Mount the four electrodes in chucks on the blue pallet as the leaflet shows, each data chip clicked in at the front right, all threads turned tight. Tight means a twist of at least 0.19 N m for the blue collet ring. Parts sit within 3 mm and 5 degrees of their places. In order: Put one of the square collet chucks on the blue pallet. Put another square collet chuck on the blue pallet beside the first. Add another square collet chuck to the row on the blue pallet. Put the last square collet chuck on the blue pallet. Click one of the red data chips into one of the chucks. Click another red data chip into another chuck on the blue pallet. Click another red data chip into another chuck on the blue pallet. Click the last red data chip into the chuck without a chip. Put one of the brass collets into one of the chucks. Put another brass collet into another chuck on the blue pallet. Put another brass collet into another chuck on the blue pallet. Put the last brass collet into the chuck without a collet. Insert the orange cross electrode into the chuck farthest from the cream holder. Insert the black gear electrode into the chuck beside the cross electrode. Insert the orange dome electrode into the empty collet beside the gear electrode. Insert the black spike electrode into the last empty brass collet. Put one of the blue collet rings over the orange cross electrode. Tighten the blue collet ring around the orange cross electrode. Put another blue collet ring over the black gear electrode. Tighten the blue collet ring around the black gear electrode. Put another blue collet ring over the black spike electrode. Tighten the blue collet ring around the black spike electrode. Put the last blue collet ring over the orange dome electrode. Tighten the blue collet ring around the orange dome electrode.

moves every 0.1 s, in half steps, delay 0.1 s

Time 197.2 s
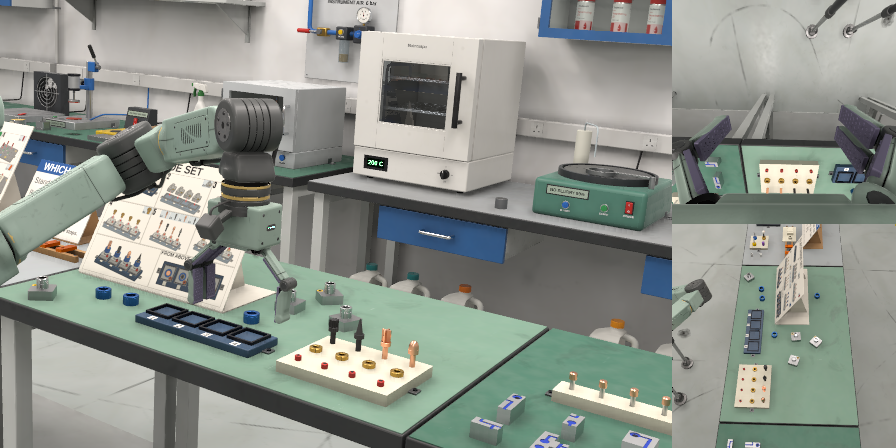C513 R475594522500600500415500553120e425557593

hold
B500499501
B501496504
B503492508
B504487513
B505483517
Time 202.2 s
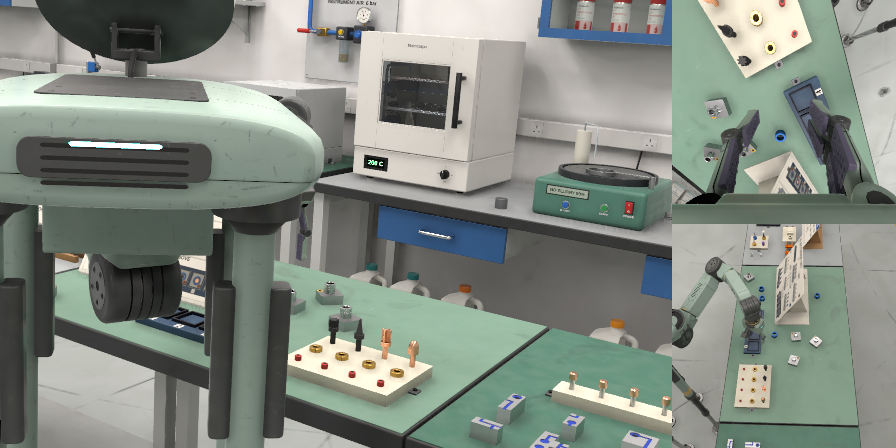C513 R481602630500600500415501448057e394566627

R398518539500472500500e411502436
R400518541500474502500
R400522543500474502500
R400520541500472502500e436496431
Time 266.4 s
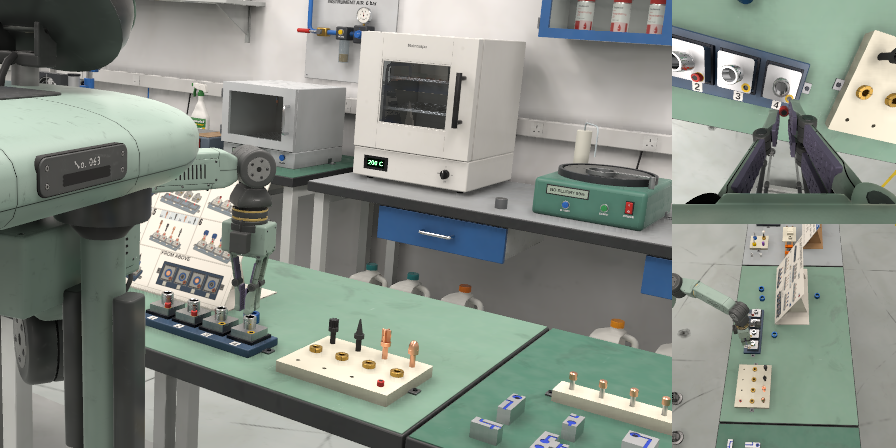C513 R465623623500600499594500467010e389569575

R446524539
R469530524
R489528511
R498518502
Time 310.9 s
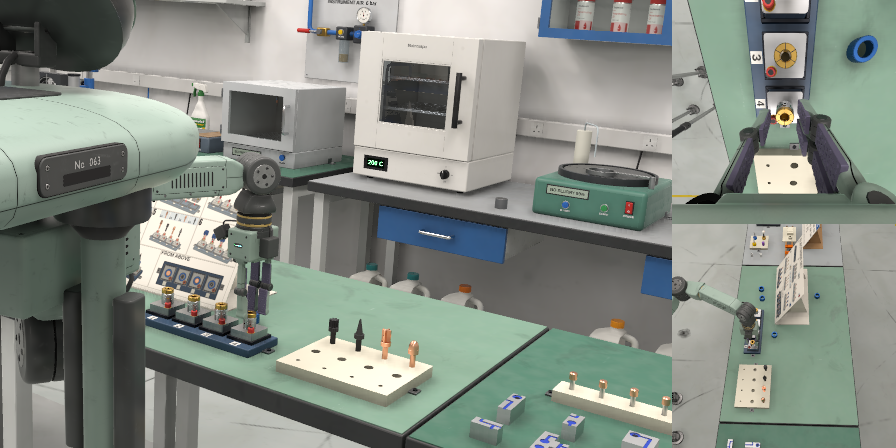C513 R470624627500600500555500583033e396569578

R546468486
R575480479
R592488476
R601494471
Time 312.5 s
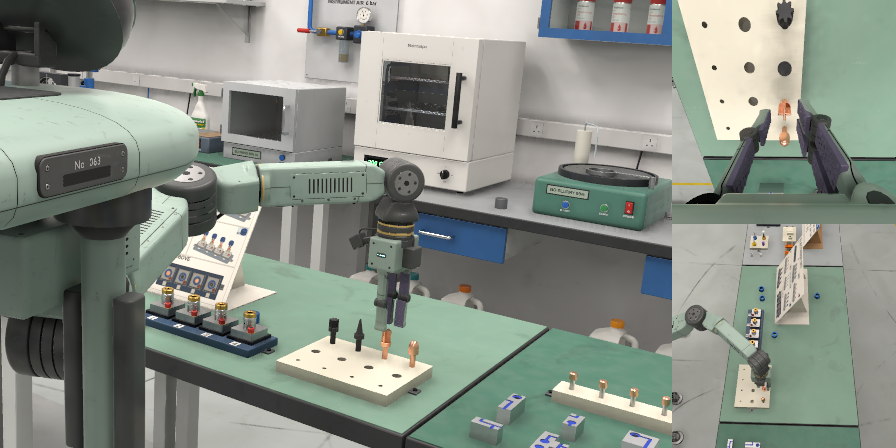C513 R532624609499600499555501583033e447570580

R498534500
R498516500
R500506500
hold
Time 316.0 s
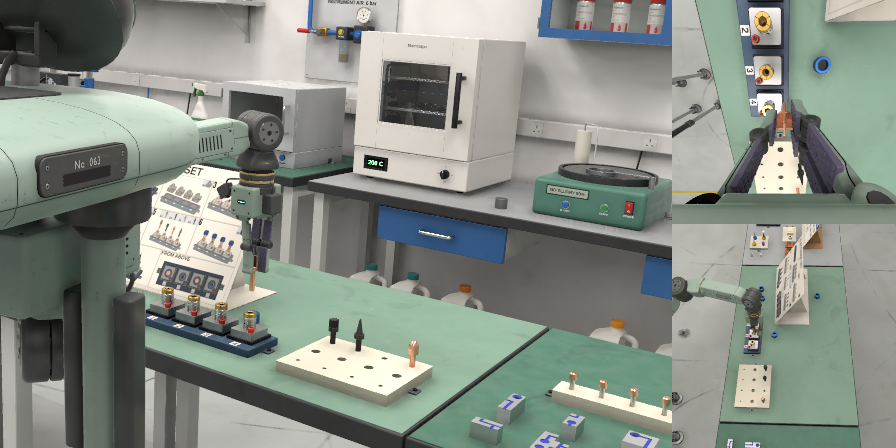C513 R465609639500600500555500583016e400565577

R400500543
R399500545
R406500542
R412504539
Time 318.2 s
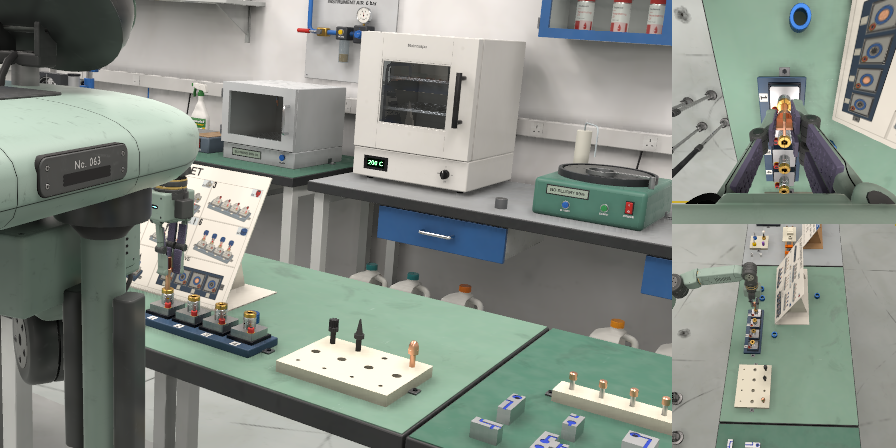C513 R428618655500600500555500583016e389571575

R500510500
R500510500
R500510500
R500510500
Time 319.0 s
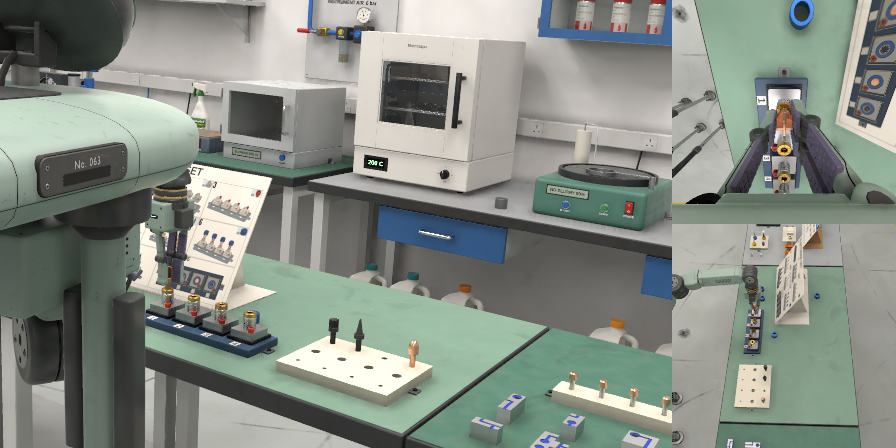C513 R428623655500600500555500583016e388573575

hold
hold
hold
hold
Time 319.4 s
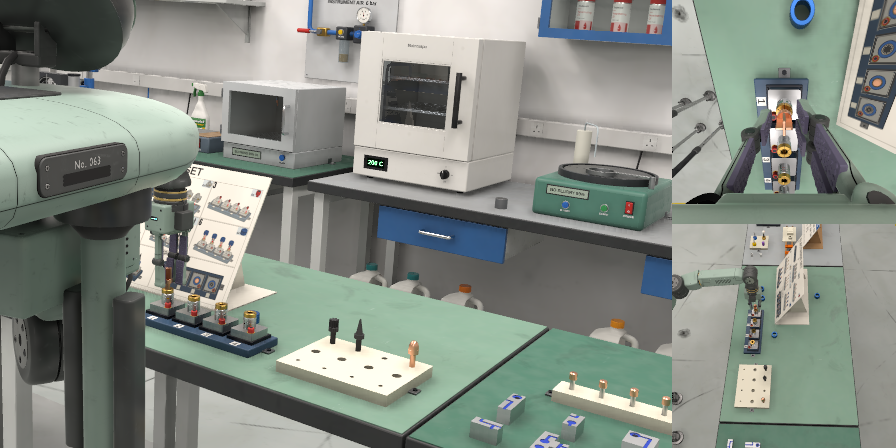C513 R428624655500600500555500583030e387573575

hold
hold
R500476500
R502452500
R504434497
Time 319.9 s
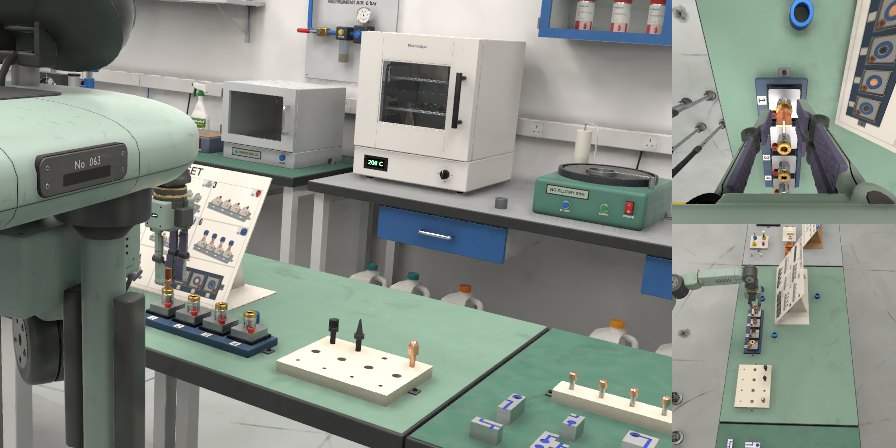C513 R428620655500600500555500583030e388573575

R513434496
R536450487
R562472476
R585494467
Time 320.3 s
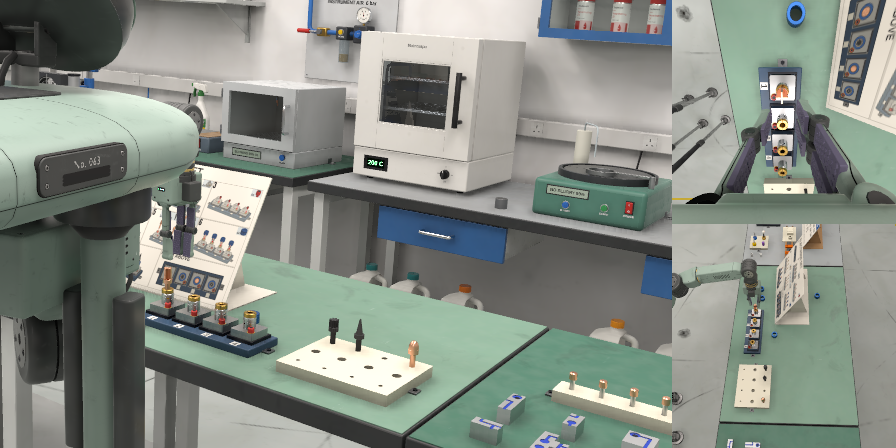C513 R433609653500600500555500583030e392567575

R597508464e521504509
R604516461
R604518461
R602518461
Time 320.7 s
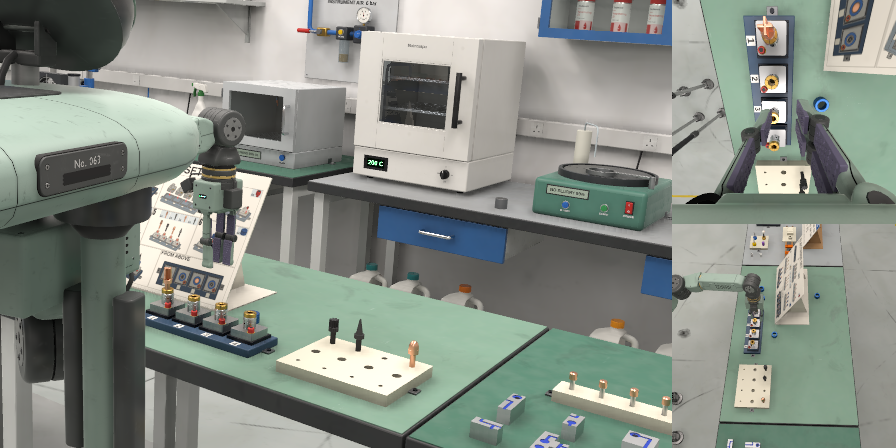C513 R457611644499600500555500583030e399566578

R604518461
R604518461
R604516461
R604516459
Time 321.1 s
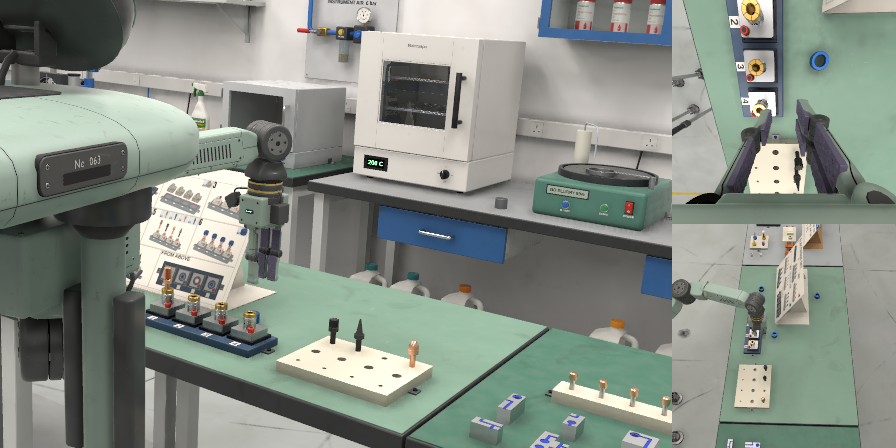C513 R479614636499600500555501583030e409567581

R606518459
R600518462
R593518466
R581522468
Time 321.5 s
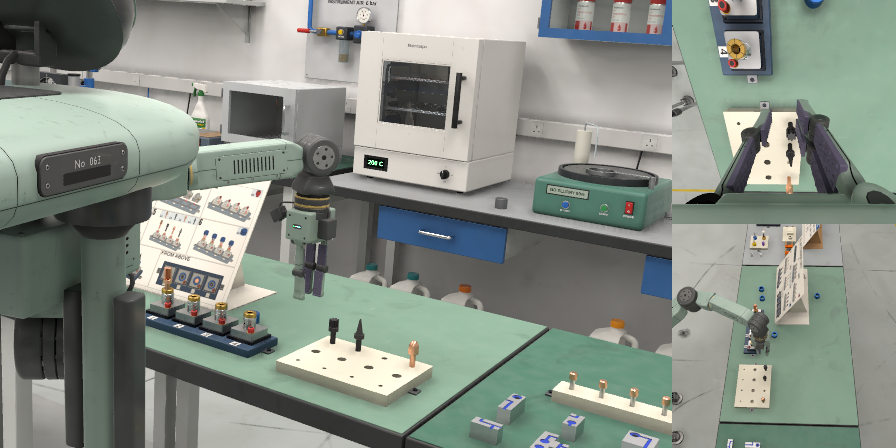C513 R498618629499600500555501583030e420567582

R564530476
R534544488
R513554496
R500548500
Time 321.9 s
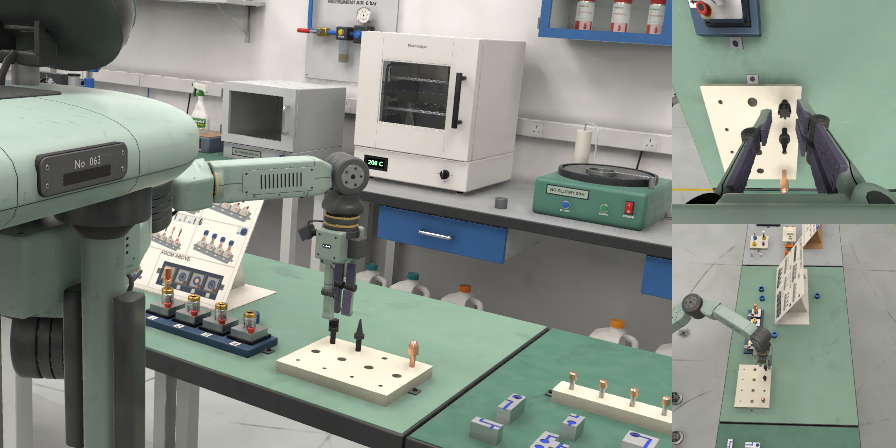C513 R509625624499600500555501583030e429570583

R498536502
R500518500
R500506500
hold
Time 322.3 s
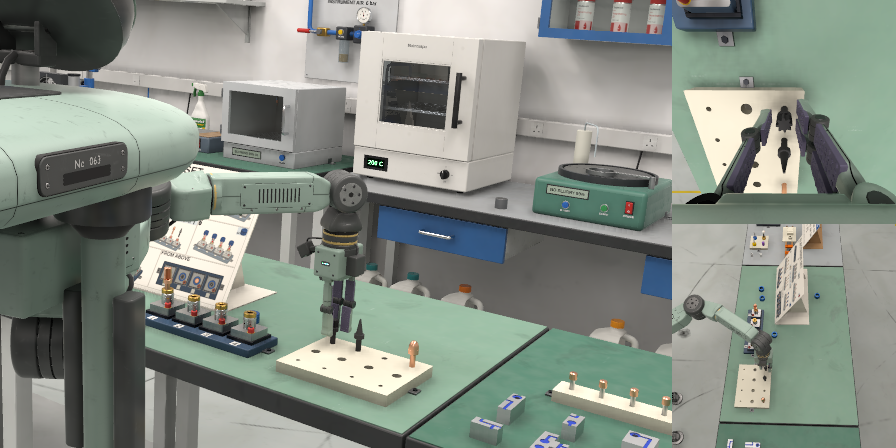C513 R509632624500600500555500583030e428574584

hold
R500500500500500500479
hold
hold
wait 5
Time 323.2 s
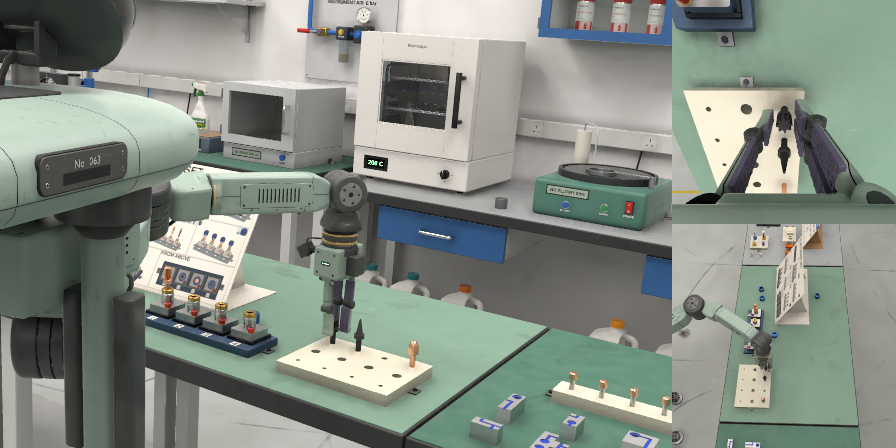C513 R509632624500600500555500583018e428574584

hold
hold
hold
hold
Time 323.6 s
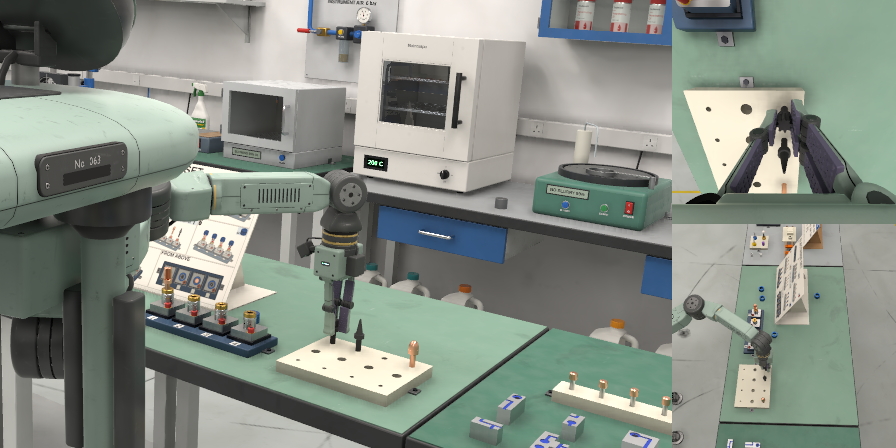C513 R509632624500600500555500583016e428574584

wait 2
R500480500
R498460500
R488450502
R475454509
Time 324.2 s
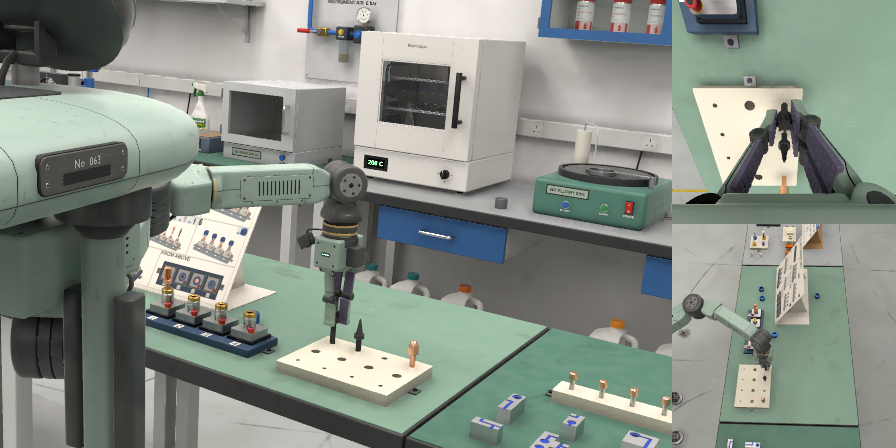C513 R509626624500600500555500583016e429572584

R449464518
R428474523e446496497
R414478527
R407480530
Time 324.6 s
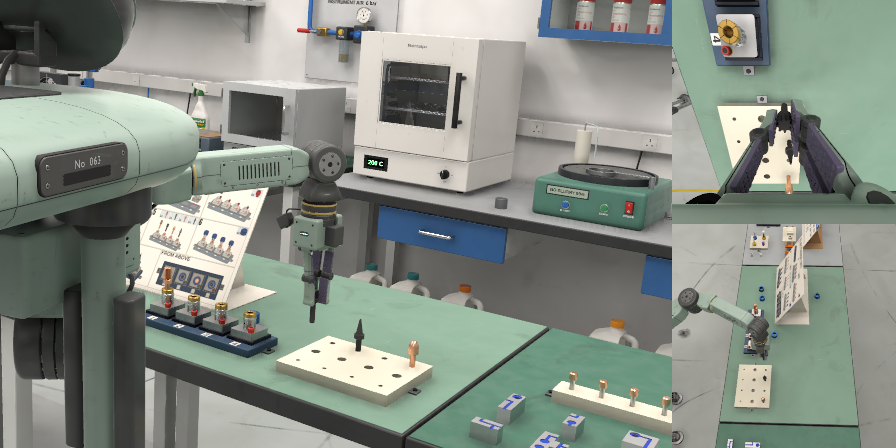C513 R497619628500600500555500583016e421569583

R405478530
R403476530
R403476530
R403478532500500500500
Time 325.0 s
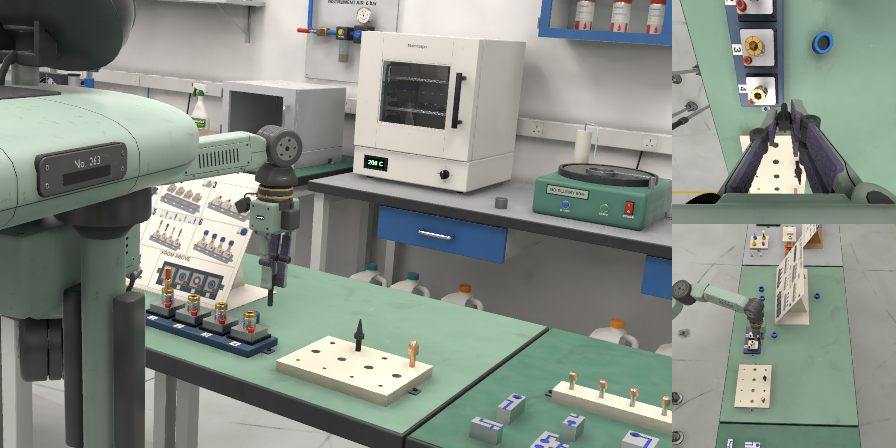C513 R474614636500600500555500583016e404567580

R405478532
R405478530
R410486529
R416494527
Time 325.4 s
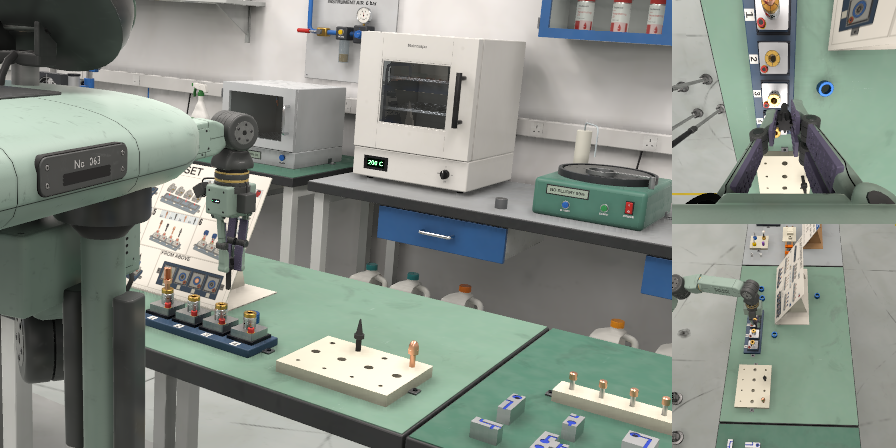C513 R453610642501600500555500583016e394565576

R433508522
R448520515
R470526510
R489526505
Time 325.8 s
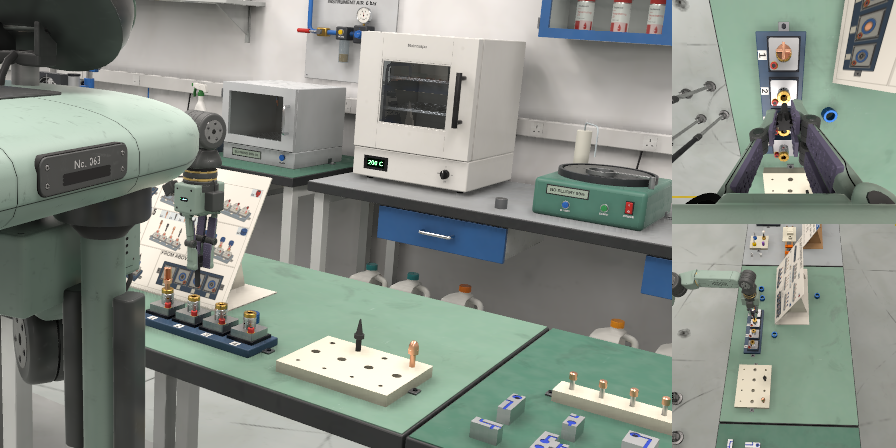C513 R442613646501600500555500583016e389567574

R498516500
R500506500
hold
hold
hold
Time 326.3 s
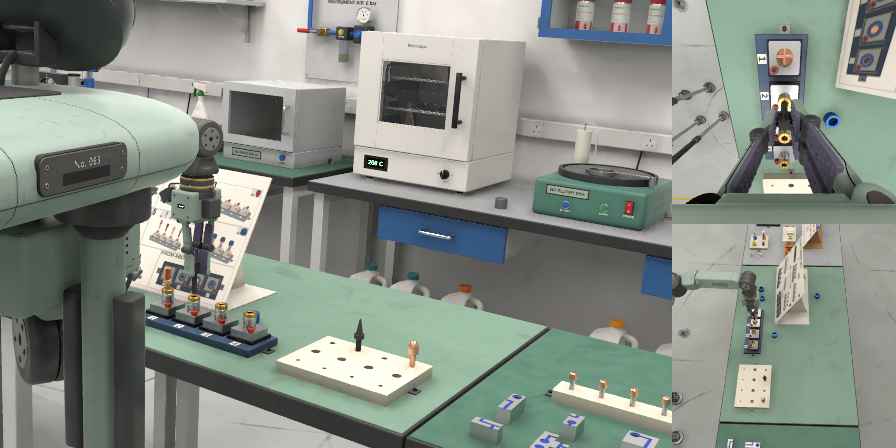C513 R442615646500600500555500583016e389568574

R500502500
R500504500
R500506502
R500508502
R500510500
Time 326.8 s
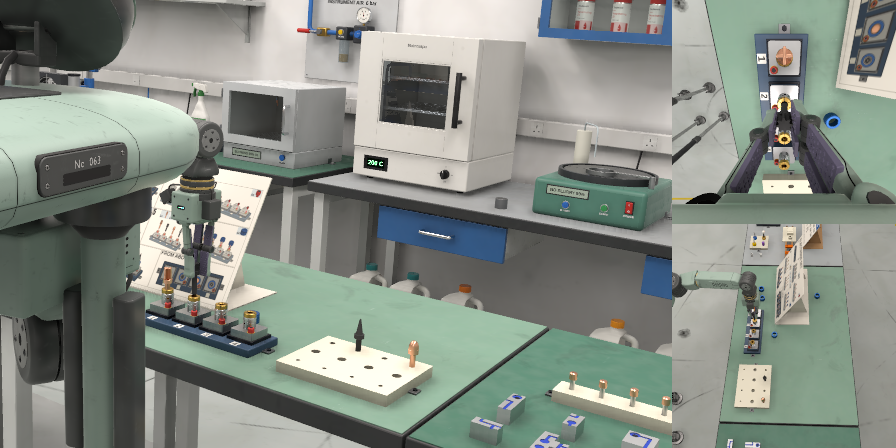C513 R442616646500600500555500583016e389569575

R500512498
R500512500
R500512500
R500510500
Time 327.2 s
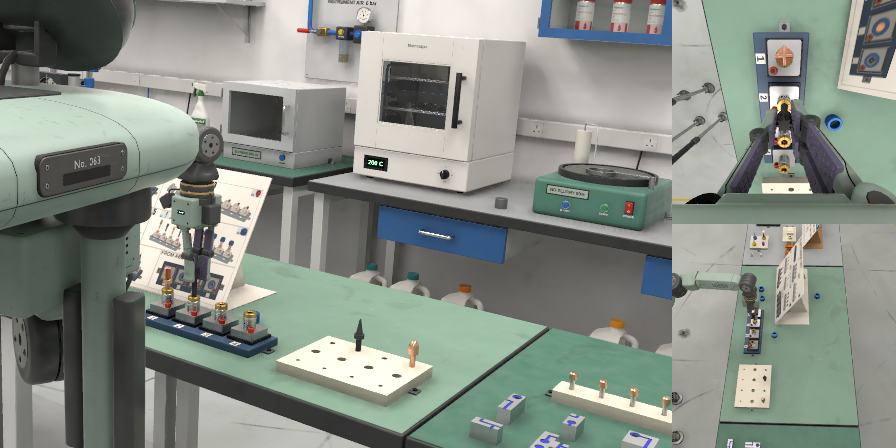C513 R442618646500600500555500583016e388570575

R500510500
R500510500
R500512500
R500512500
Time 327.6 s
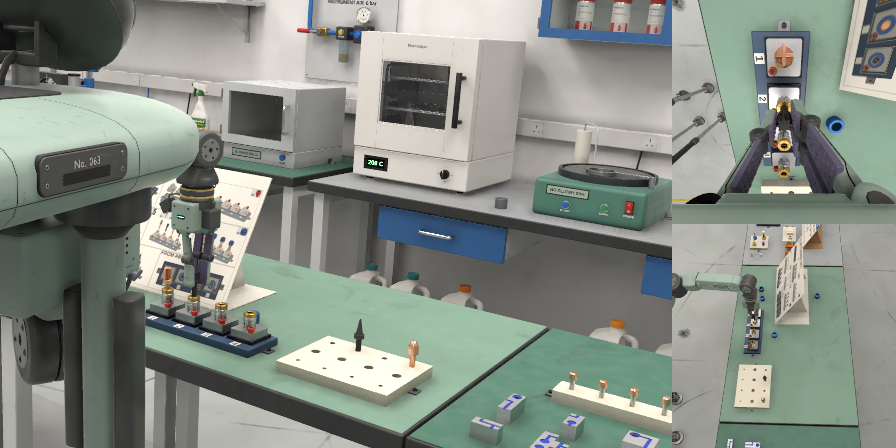C513 R442620646500600500555500583016e388571575

R500510500
R500510500
R500510500500500500514
hold
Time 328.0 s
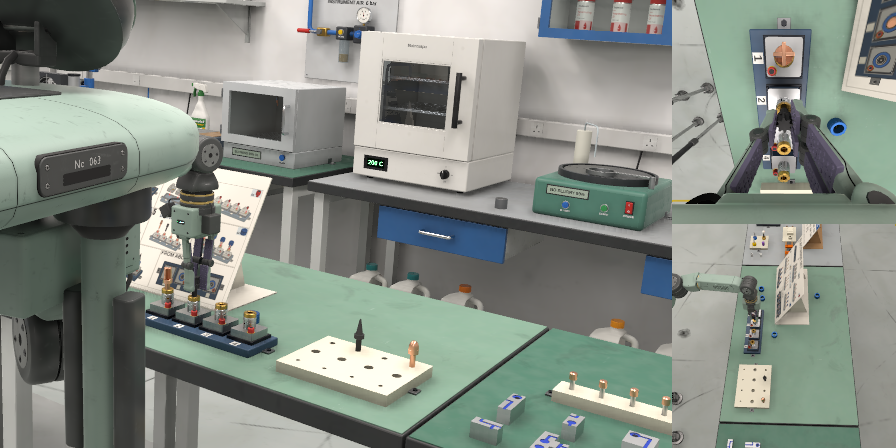C513 R442623646500600500555500583016e387572575

hold
R500500500
hold
hold
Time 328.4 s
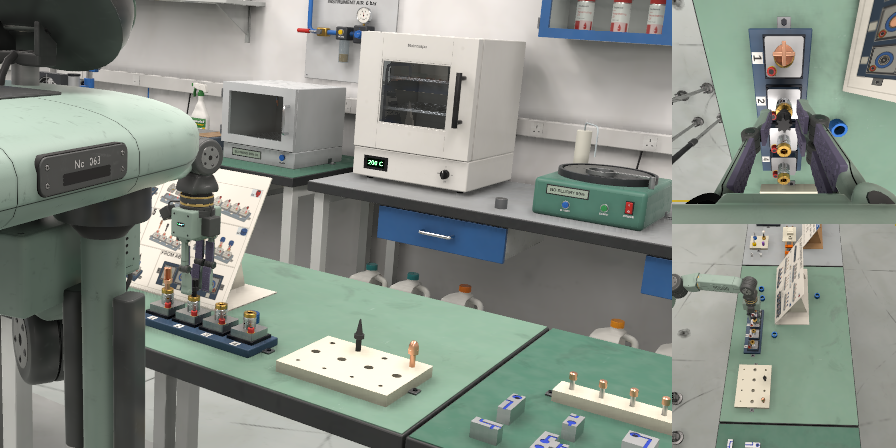C513 R442623646500600500555500583030e387572575

R500478500
R500454498
R509442495
R519444492
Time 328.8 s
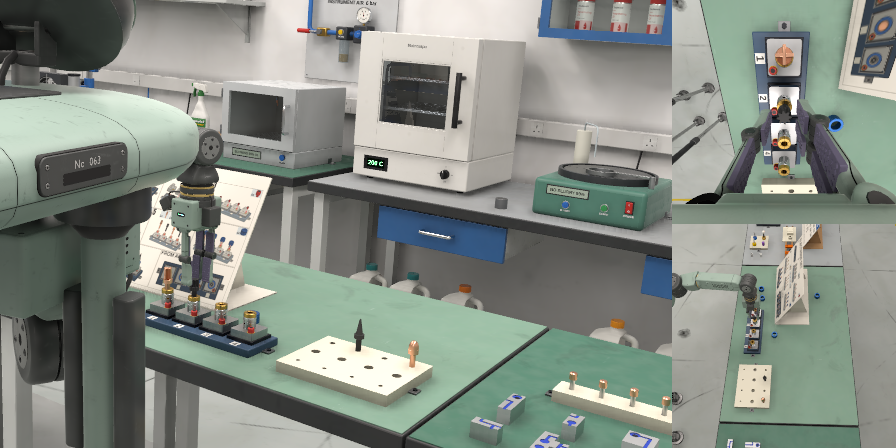C513 R442616646500600500555500583030e389569574

R545458482
R570478471
R587496463
R598506458
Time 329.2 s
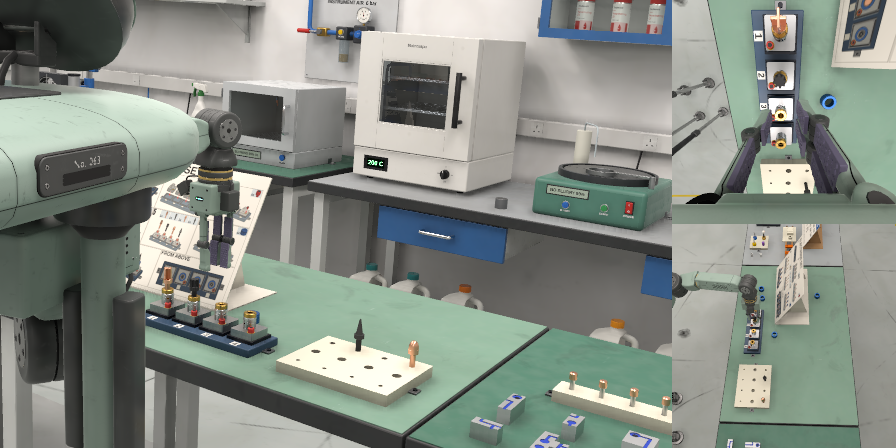C513 R456610640500600500555500583030e395565576

R600510457e542504516
R603510455e548506518
R600510457
R601510455
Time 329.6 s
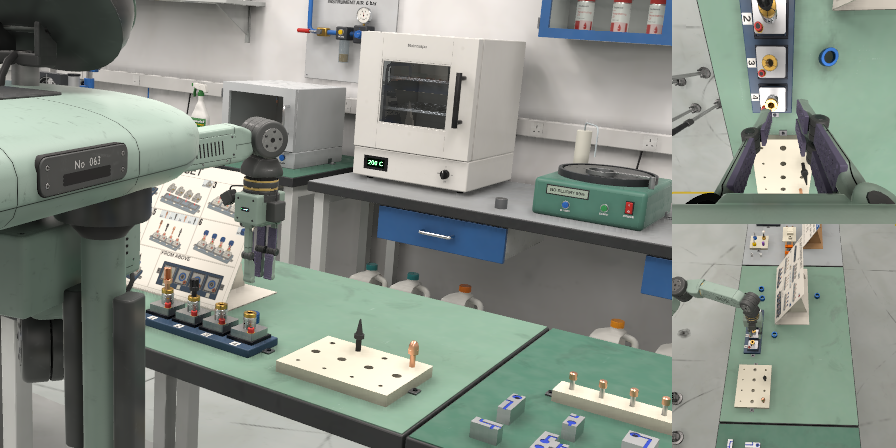C513 R478612631500600500555500583030e405565579

R601510455
R600510457
R602510457
R602510457
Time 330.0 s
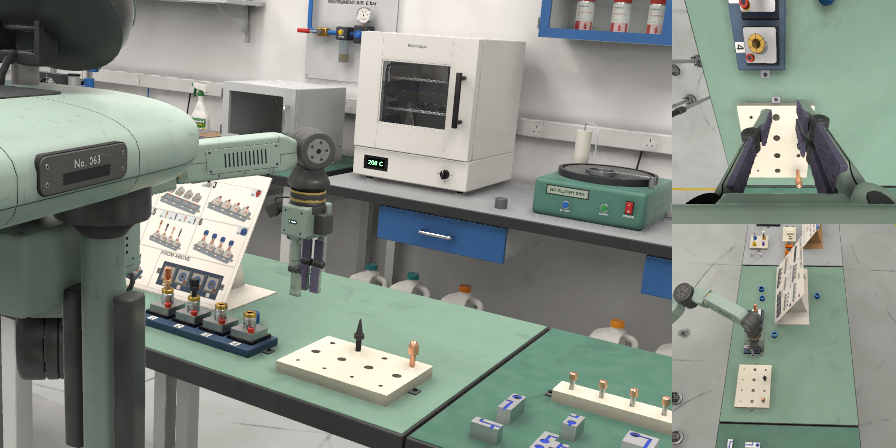C513 R499614621500600500555500583030e419565581

R603510455
R601510455
R603510455
R602510457
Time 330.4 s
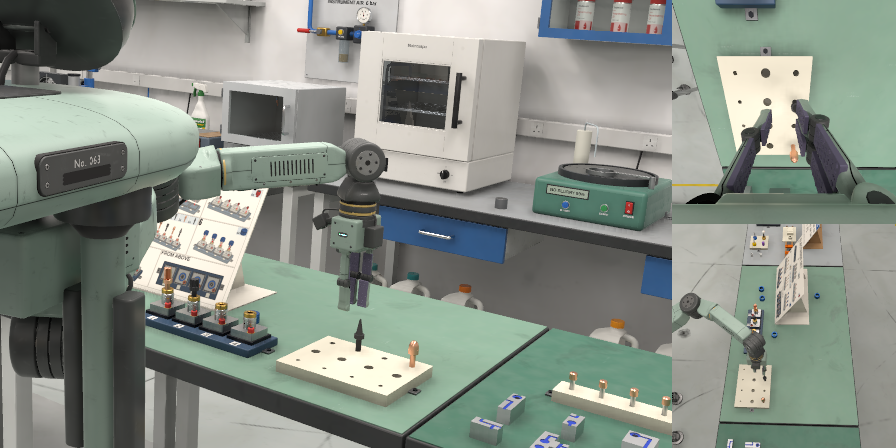C513 R521616611500600500555500583030e437566581

R596510458
R588512461
R575520467
R553530479
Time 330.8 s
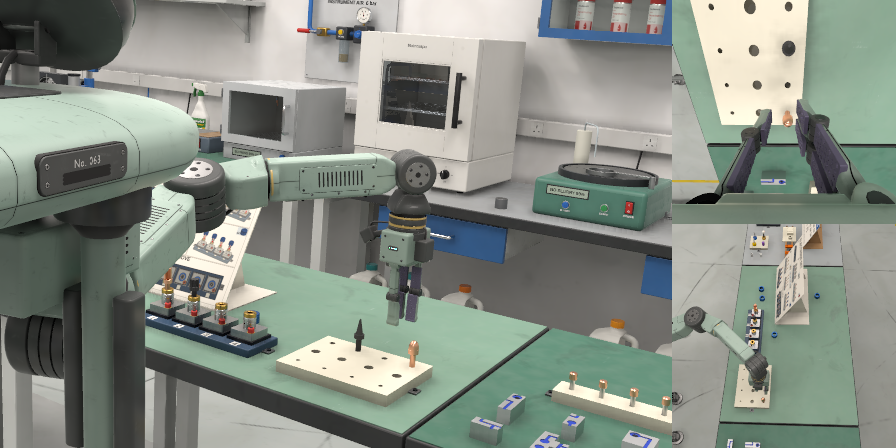C513 R538619604500600499555501583030e451567579

R530546488
R509556495
R500550500
R500536502
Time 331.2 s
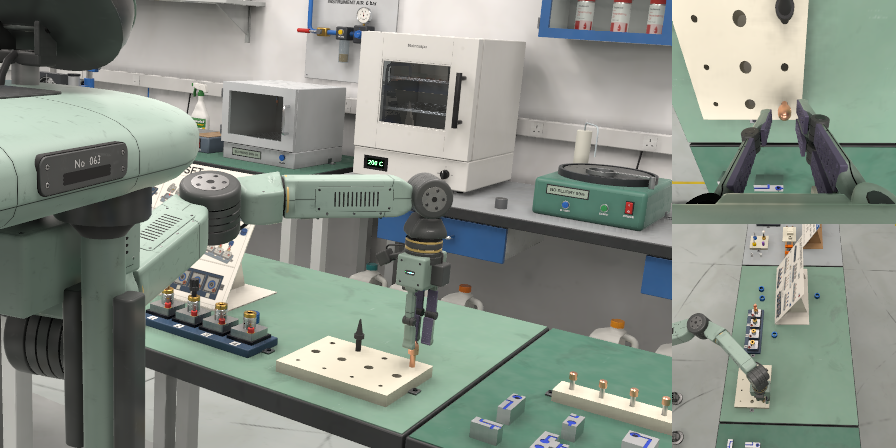C513 R544629602500600500555500583030e457572578

R500516502
R498506500
hold
hold
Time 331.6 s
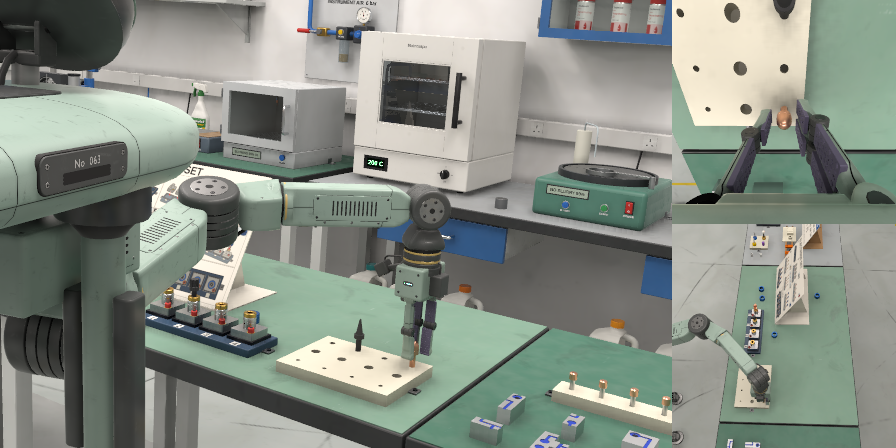C513 R543632602500600500555500583030e456574579

R502500500500500500479
hold
hold
hold
hold
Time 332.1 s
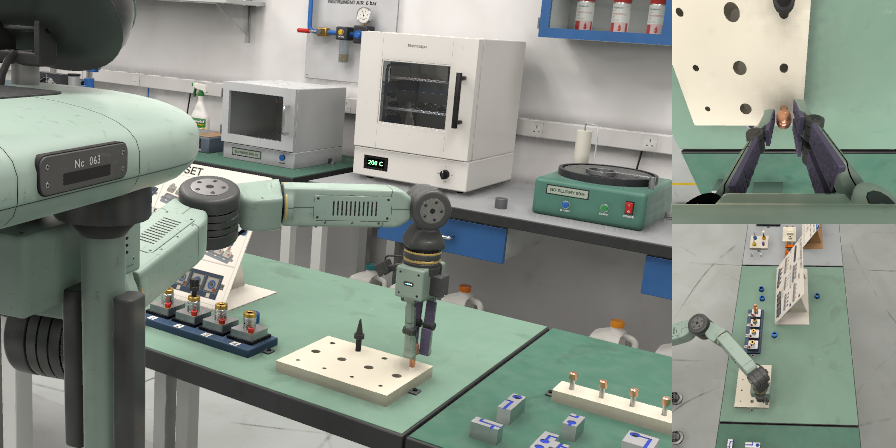C513 R544632602500600500555500583017e456574579

hold
hold
hold
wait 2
R498478500
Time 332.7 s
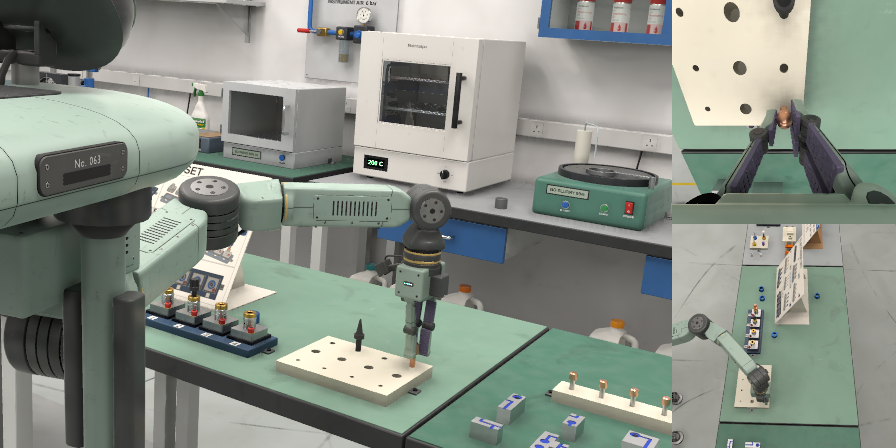C513 R544632602500600500555500583016e456574579

R496458499
R485446506
R468446514
R449446522
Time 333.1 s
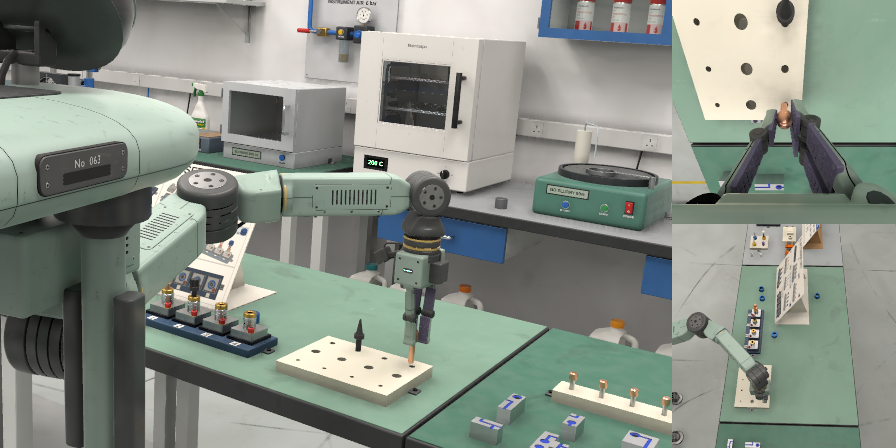C513 R542625602500600500555500583016e455570578

R430444527
R423446530e436480508
R423452530
R419472532
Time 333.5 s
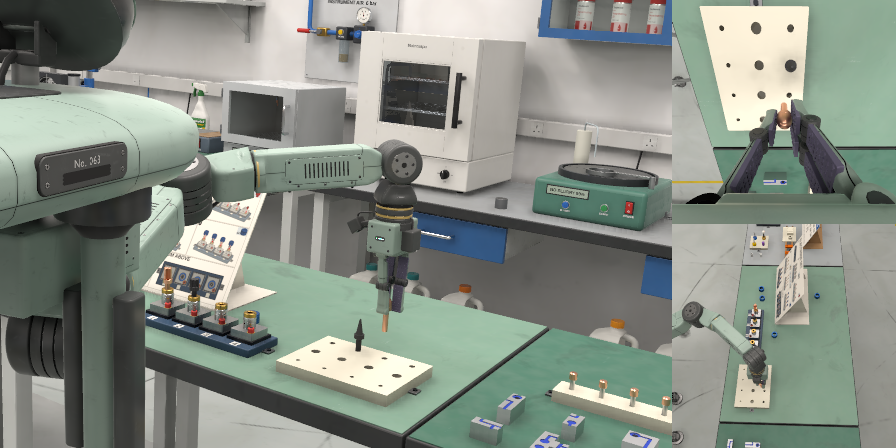C513 R527612608501600500555499583016e440564580

R413488533
R407498536
R404500538
R402500540
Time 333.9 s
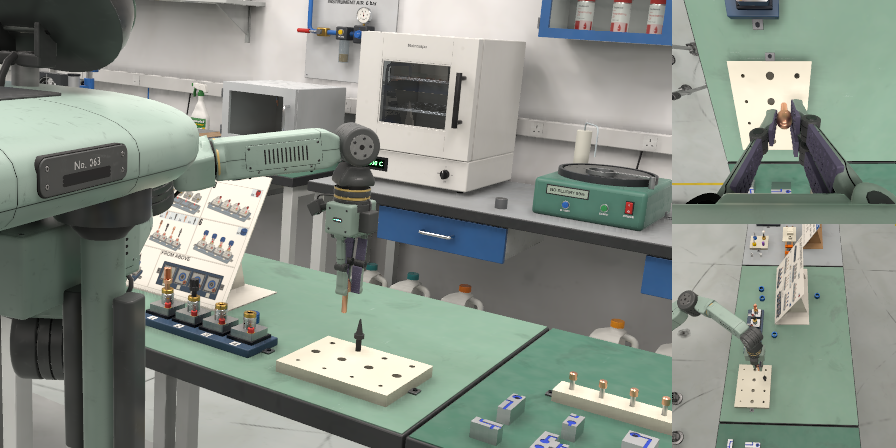C513 R508609616501600500555500583016e423563581

R402500540
R402498538
R400498539
R402498538
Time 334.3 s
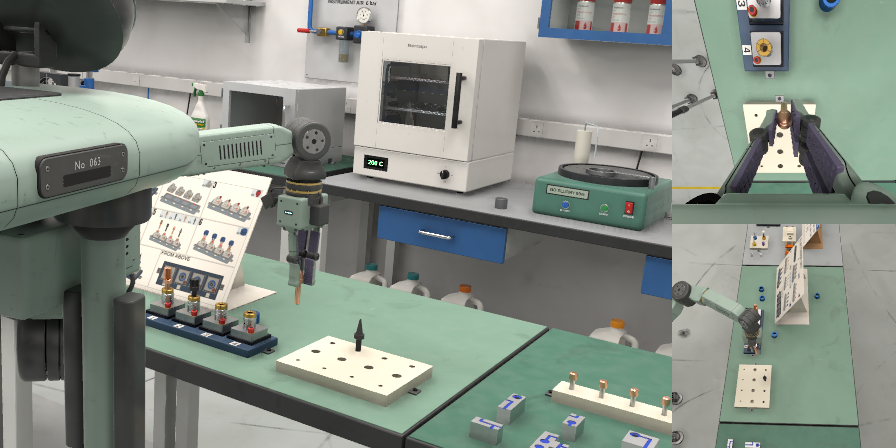C513 R489609623500600500555500583016e411563579

R404500538
R408502539
R413504537
R428512529
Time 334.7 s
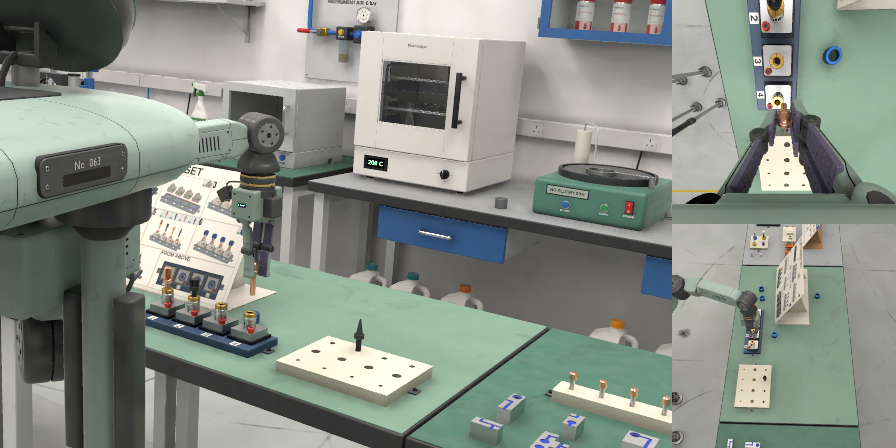C513 R469609632501600500555500583016e398564577

R445520521e470518496
R470526512
R489524505
R498516500
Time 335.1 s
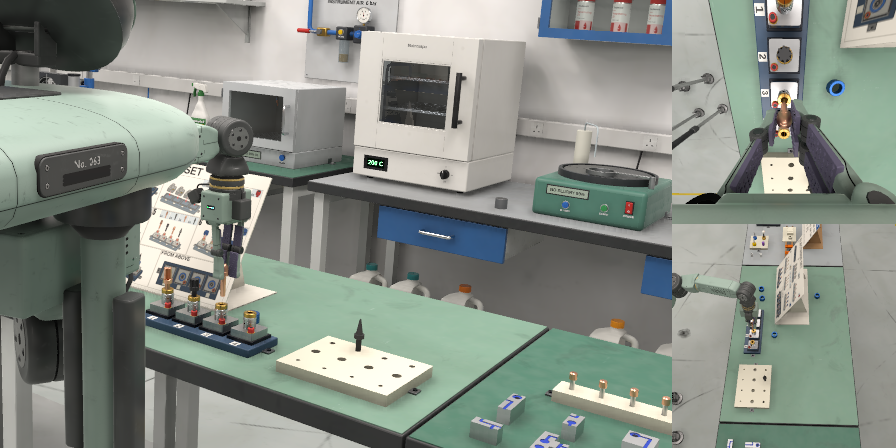C513 R456613636501600500555500584016e392567575

hold
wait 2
R502500500
hold
R502504500
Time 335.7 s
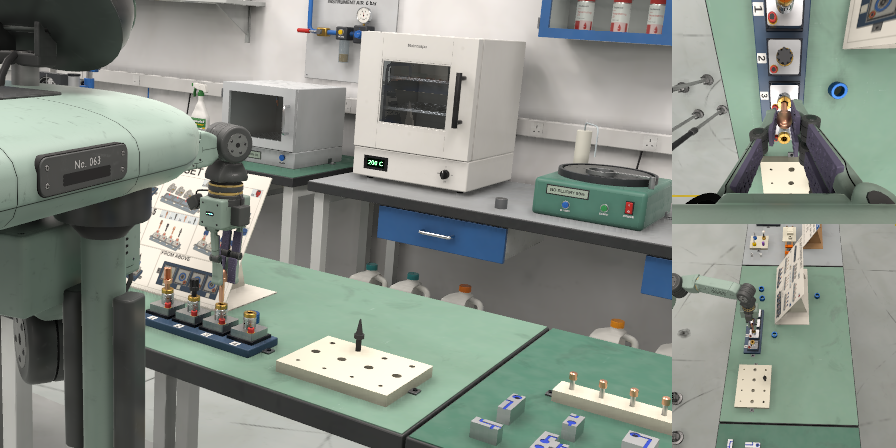C513 R456615637500600500555500583016e391568575

R500508500
R500510500
R500510500
R500510500
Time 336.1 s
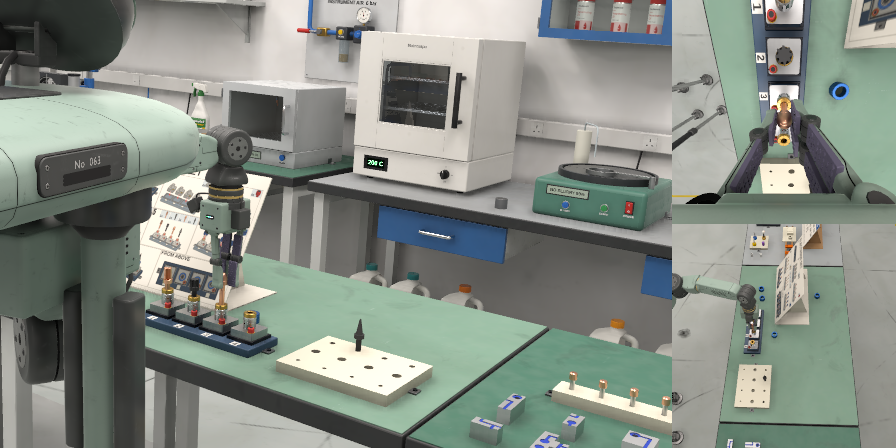C513 R456617637500600500555500583016e391568576

R500510500
R500510500
R500510500
R500510500
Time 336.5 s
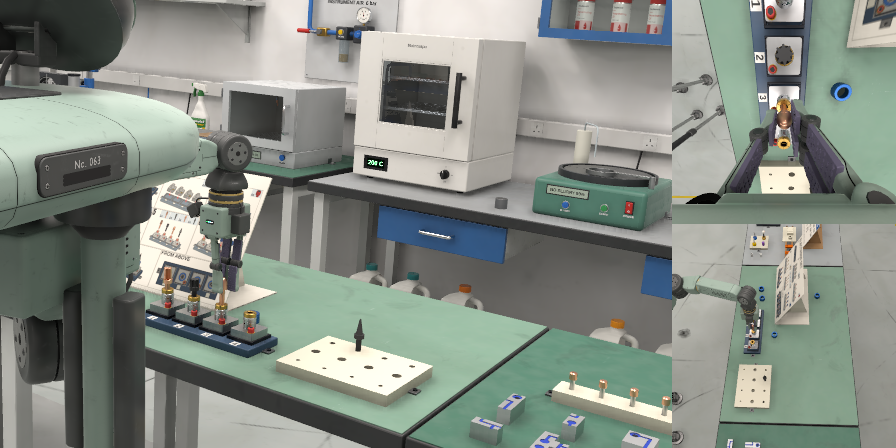C513 R457620637500600500555500583016e391570576

R500510500
R500510500
R500510500
R500510500
